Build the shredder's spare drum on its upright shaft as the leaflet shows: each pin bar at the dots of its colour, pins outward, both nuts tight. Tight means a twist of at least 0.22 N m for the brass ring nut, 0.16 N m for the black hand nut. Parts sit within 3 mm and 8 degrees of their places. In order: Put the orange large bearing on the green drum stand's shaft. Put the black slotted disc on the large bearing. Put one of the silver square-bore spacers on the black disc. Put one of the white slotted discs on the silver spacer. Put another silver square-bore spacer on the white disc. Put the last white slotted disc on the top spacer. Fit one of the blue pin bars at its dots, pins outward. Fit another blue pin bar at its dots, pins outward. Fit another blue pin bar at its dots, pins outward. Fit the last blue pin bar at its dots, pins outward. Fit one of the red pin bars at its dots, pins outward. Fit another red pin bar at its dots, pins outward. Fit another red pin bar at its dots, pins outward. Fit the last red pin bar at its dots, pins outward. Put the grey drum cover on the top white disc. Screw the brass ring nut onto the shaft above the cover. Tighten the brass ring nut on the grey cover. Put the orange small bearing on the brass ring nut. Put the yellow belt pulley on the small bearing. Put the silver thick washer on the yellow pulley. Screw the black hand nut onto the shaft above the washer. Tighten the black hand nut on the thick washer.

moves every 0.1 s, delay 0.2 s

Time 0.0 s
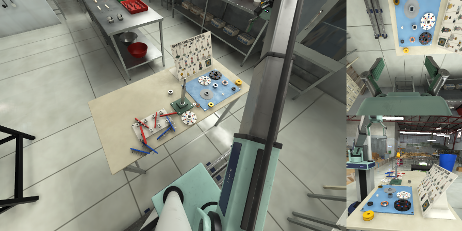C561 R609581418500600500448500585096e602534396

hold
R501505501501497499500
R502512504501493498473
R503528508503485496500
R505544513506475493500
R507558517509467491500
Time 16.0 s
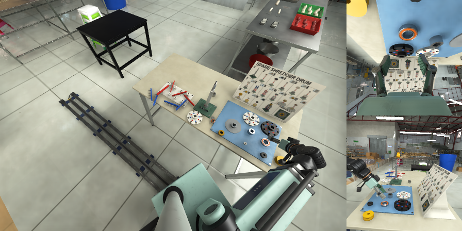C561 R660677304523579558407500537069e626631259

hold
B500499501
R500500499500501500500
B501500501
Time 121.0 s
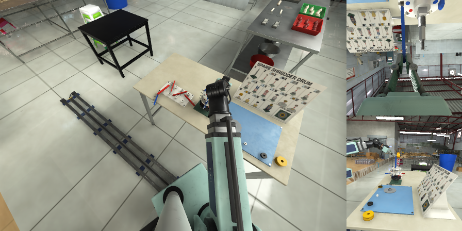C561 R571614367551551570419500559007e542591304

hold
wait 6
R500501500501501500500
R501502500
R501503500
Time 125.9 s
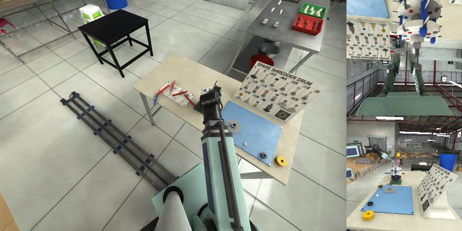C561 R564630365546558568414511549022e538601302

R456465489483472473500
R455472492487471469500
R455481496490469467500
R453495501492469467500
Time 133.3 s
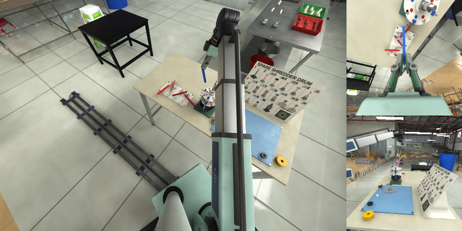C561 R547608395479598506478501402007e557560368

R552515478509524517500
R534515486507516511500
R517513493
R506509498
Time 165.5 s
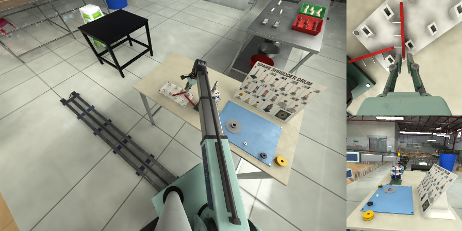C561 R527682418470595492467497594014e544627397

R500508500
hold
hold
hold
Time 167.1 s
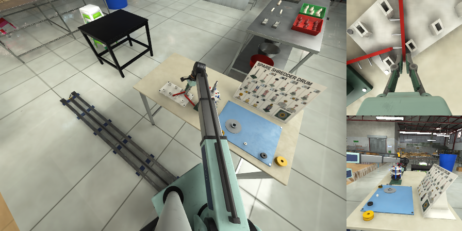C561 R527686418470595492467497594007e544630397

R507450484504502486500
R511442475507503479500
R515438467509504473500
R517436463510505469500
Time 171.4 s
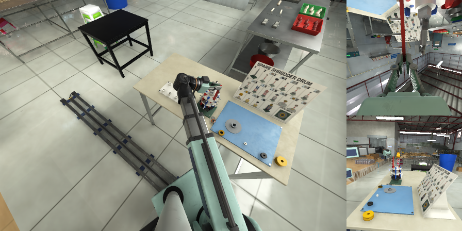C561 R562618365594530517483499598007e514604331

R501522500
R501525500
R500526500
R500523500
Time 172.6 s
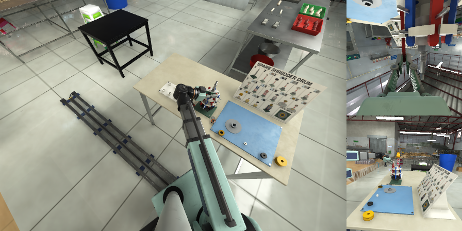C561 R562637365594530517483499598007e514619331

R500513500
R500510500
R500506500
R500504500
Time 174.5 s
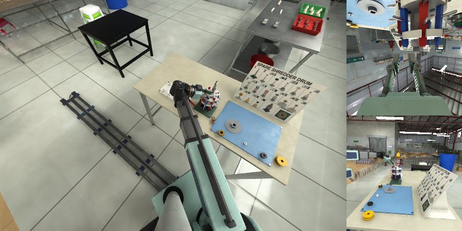C561 R555636368592537510490498599023e509617335

R461506549506533536500
R467525541509533536500
R473542534512533536500
R478559526515533535500
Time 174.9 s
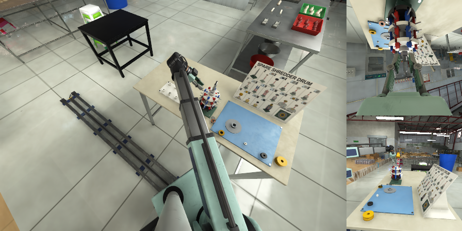C561 R541635384569570484526496596023e506599365

R482569522519533534500
R484574519522533531500
R485571517523531527500
R488557514520525521500
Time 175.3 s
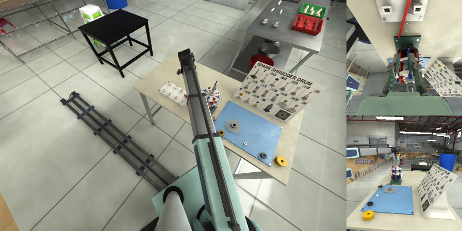C561 R534655393528594480562498579023e518601379

R492541510515518515500
R496523505509511509500
hold
hold
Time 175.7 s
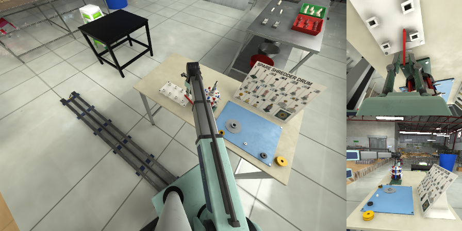C561 R530673398502600497581500558023e529615375

R500501500501500500500
hold
hold
hold
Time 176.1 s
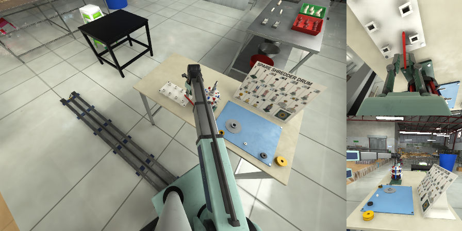C561 R530675398500600499583500556023e531617373

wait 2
R500505500
R500510500
R500519500
R500525500
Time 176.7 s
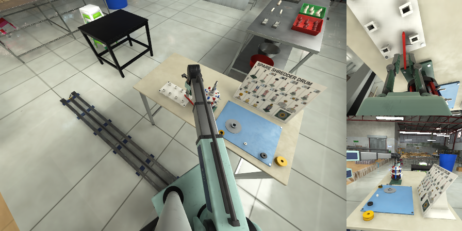C561 R530675398500600500583500556023e531618373

R500527500
R500524501
R500517500
R500511500
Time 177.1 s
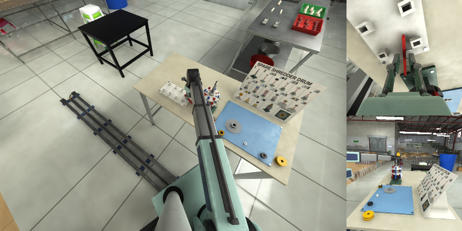C561 R530684398500600499583500556023e531624373

hold
hold
hold
R500500500500500500478
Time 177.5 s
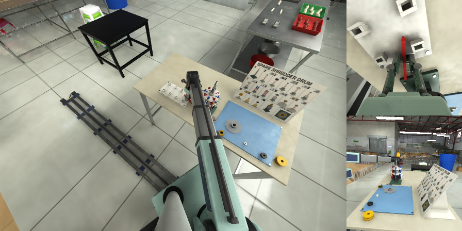C561 R530687398500600500583500556023e531628373

hold
hold
hold
hold
hold
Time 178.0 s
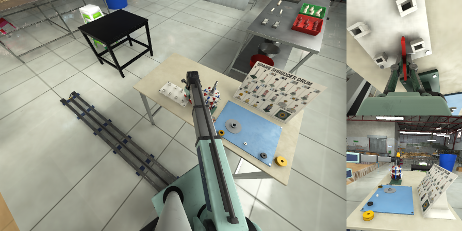C561 R530687398500600500583500556007e531629373

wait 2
R500494500
R500488499
R498479496500498500500
R495475489500494500500
R487481474500486500500
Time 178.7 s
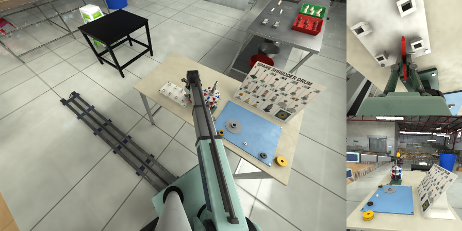C561 R530685398500600500583500556007e531627373

R479490458500478500500
R472501444500472500500
R469507439500469500500
R473513446500472501500
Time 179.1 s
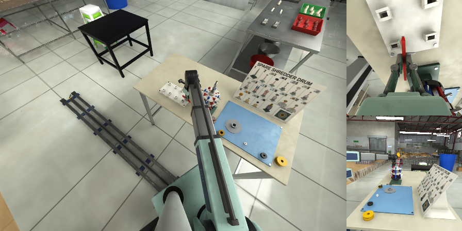C561 R525679388500600500571500570007e528621366

R479517458500478501500
R488520476500487501500
R494520489
R498516497
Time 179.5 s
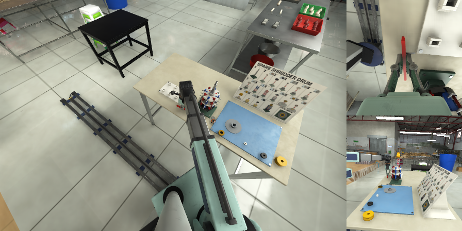C561 R516684371500600500546500589007e520624347

R500510500
hold
R500502500500500500513
hold
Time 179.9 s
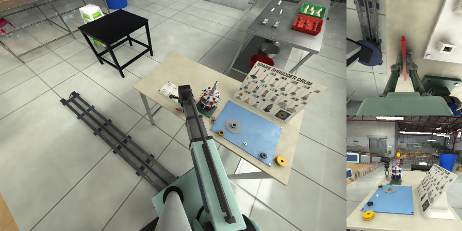C561 R515689369500600500543500590007e519629344

hold
hold
hold
hold
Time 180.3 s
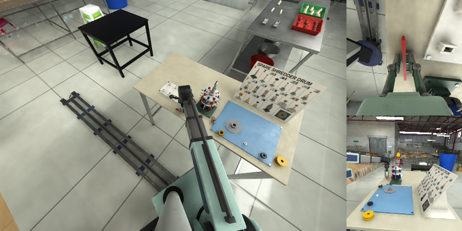C561 R515689369500600500543500590020e519630344

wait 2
R500492500
R499484500500500499500
R495475502497500493500
R489472505493500486500
R480474510487500475500
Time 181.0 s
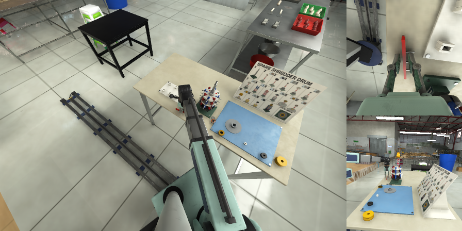C561 R515687369500600500543500590020e519628344

R474480513484500467500
R475486513485500468500
R481491510488500475500
R490495505493500486500
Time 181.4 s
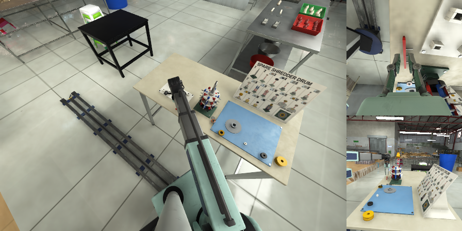C561 R509678372524596488543500590021e502622354

R495497502
R498499500499500498500
hold
hold
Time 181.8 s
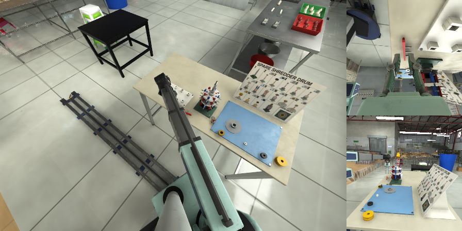C561 R505676374544587479543500590021e488625363

hold
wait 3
R501505500499500500500
R502510500498500501500
R503518499
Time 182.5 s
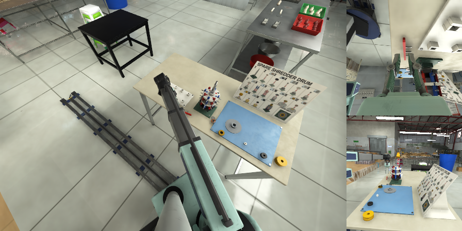C561 R504676374545587478543500590020e487625363

R502524499498500501500
R501526499
R501523500
R501517500
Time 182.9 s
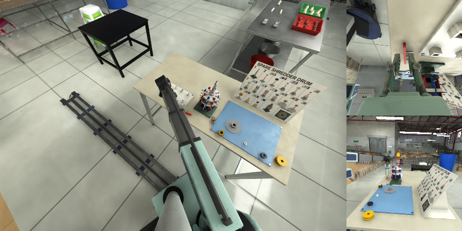C561 R505682374544587476543503590020e488630364

R500510500
R500505500
hold
hold
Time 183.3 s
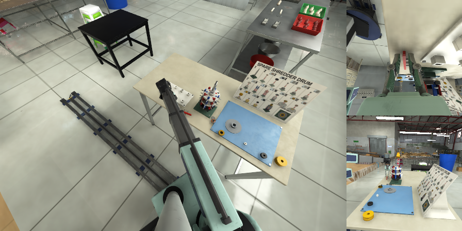C561 R505688374544587476543503590020e488635364

R500500500500500500480
hold
hold
hold
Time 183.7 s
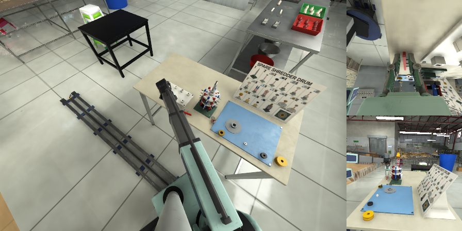C561 R505688374544587476543503590020e488636364

hold
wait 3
R500494500
R500486500
R503473499501501502500
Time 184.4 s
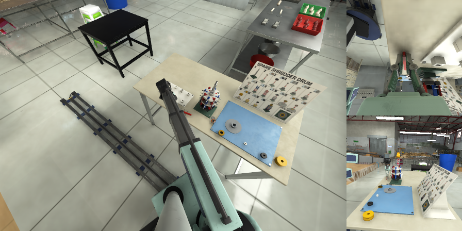C561 R505688374544587476543503590007e488636364

R507462498502503505500
R517452495506508510500
R527445492509512516500
R535441489512515520500
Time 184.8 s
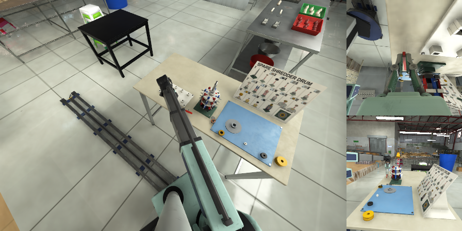C561 R507678373540589477545503589007e490628363

R539439487514516522500
R540438487516516521500
R540438487517517521500
R540438488518517520500
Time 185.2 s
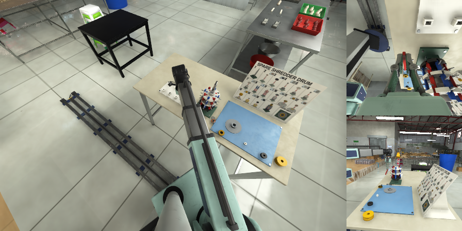C561 R518658370515598485559503580007e511607355

R541438489519517519500
R541438489520517518500
R541438489521517517500
R542439490523518516500
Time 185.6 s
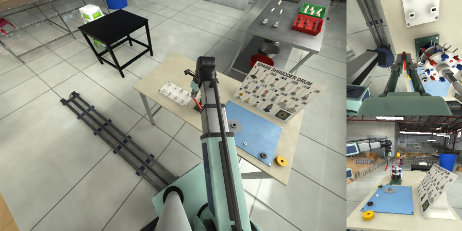C561 R532636366490599507574503568007e536587340

R543442492524518515500
R546453499526519514500
R549466508528520514500
R554484521531521513500
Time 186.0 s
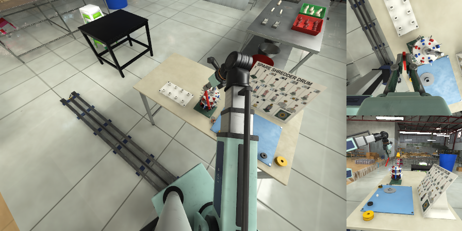C561 R547615362476590537586502551007e555574321

R557498531532522511500
R555510534531521509500
R548515530527518506500
R532516519518512503500
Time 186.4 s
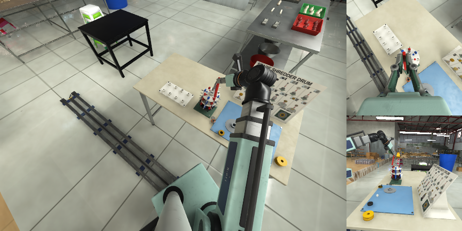C561 R565610369477567571596502529007e570578307

R517515510509507501500
R506510504
hold
R500502500
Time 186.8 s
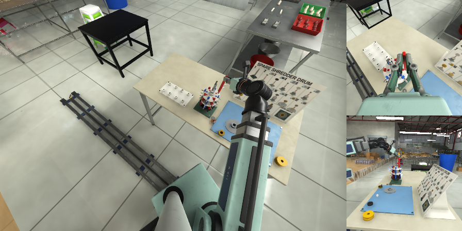C561 R575615376485550585599501516007e575592304

hold
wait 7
R500502500
R500503500500499500500
R499504500
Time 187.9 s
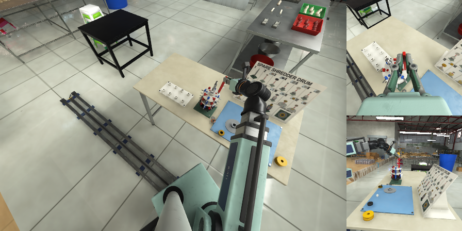C561 R576616376486550585599501516007e575593304

R500505500
R500506500
R500506500
R500505500
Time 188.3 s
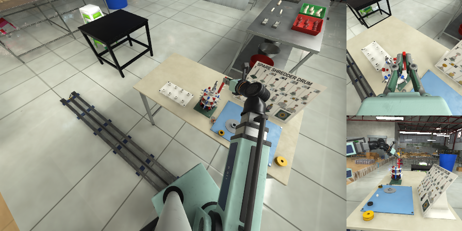C561 R575617376485550585599501517007e576594304

hold
hold
hold
R500503500
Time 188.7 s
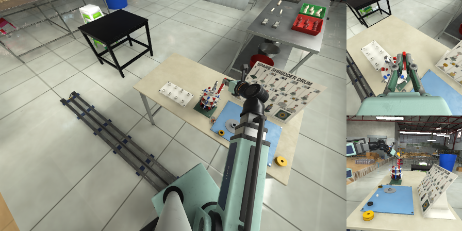C561 R576619376485550585599501517007e576595304

R500507500
R500515500
R500521500
R500526500
R500526500
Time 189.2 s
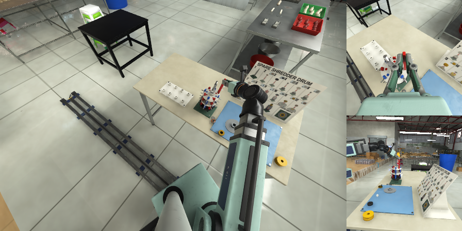C561 R576621376485550585599501517007e576597304

R499523499
R500520499
R500517499
R500515500
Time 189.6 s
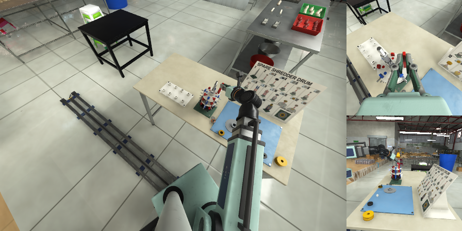C561 R576630376485550585599501517007e575604304

R500514500
R499514500
R499514500
R500514500
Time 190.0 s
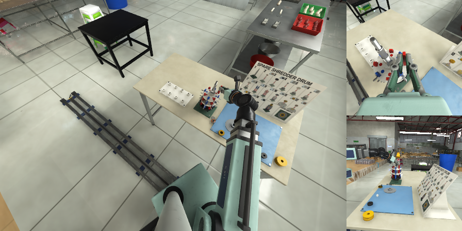C561 R576635376485550585599501517007e575609304

R500514500
R500512500
R500510500
R500507500
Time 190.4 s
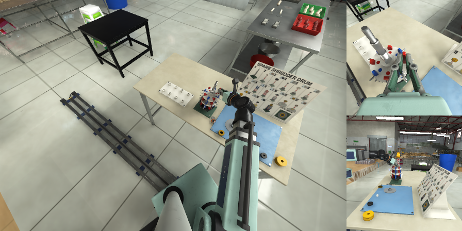C561 R576640376485550585599501517007e575613304

hold
R500501500500500500510
R500500500500500500509
hold
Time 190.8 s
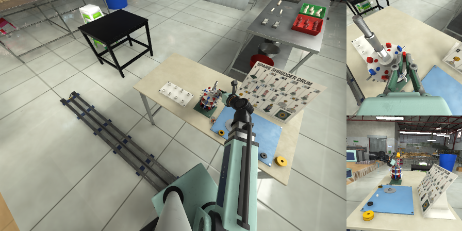C561 R576643376485550585599501517007e575615304

hold
hold
hold
hold
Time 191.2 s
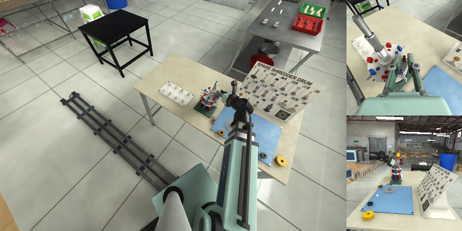C561 R576643376485550585599501517017e575615304

hold
R500495497
R501490493
R504486484496500499500
R507488476491500498538
R513503464480500497500
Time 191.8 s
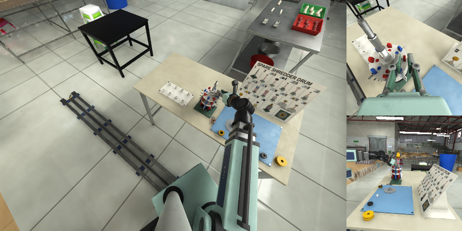C561 R576641374485550585599501517017e575614303

R518520455470501495500
R523533447462501494500
R526538444458502493500
R527539442456502493500
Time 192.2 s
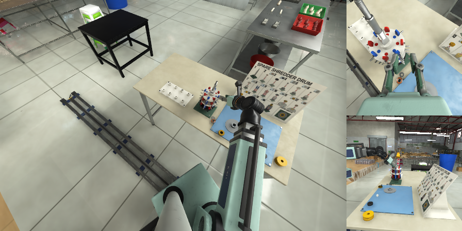C561 R580643362488570570599501517042e577606299

R528539443455502493500
R531540451455501493500
R536539462455501493500
R541537480456501494500
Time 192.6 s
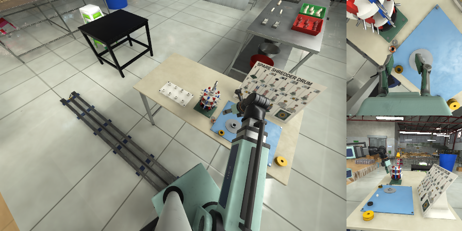C561 R589656342495596527599501514055e581604303

R544534494459501494500
R538527502467500495500
R528519504476500496500
R515511503486500498500
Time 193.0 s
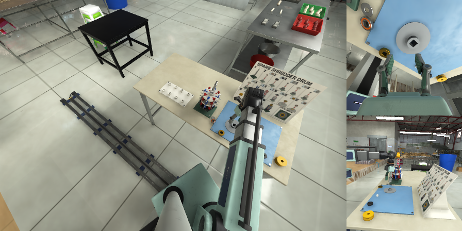C561 R603669335502598479599500513055e590612321

hold
hold
hold
hold
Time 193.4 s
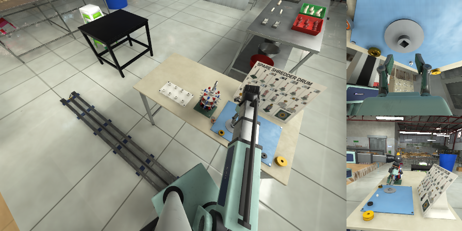C561 R608673336504593463599500513055e596619334

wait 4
R500504500
R500509500
R501518500
R501525501
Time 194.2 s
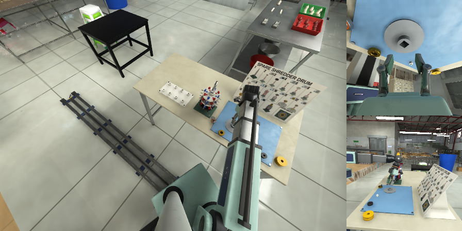C561 R608673336505593463599500513055e596620335

R501527501
R500524501
R500517500
R500511500
